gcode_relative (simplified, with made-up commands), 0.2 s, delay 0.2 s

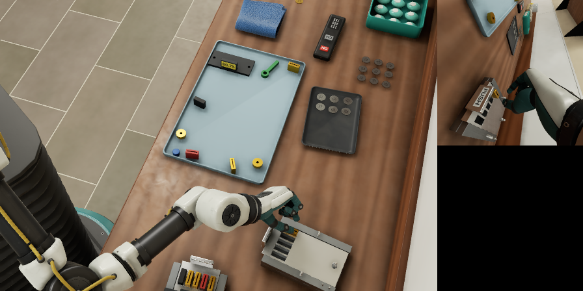R 474 -572 80, 29 -63 -72, 92 39 3, 6, tips 16 32 125, 15 62 126, 6 43 72, -10 41 62, -22 40 57. Base. Camera 15 -855 1192, 36 41 -84, 75 -66 0

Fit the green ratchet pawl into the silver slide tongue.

G91 G1 X-3.8 Y-0.6 Z1.6 A0.0 B-0.2 C0.0 S5.9
M100 (middle) 0.0 0.2 0.9
M100 (ring) 0.0 0.1 1.3
M100 (base) 11.0 2.1 1.3
